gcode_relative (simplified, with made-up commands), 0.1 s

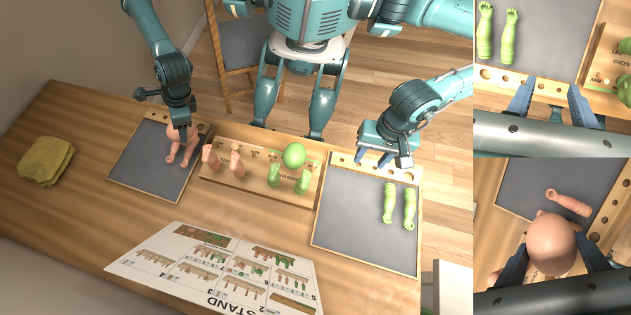R 507 -260 179, 13 -17 -98, -81 -59 -1, 64. L 459 248 168, 10 2 -99, 0 -100 -2, 45. Base. Camera 803 59 755, -39 -21 -90, -32 95 -8

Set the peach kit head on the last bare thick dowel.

T1 G91 G1 X-11.9 Y10.3 Z5.2 A-0.2 B0.3 C4.2 S54.3
T2 G91 G1 X0.4 Y20.6 Z-6.8 A-0.3 B1.4 C0.0 S45.2
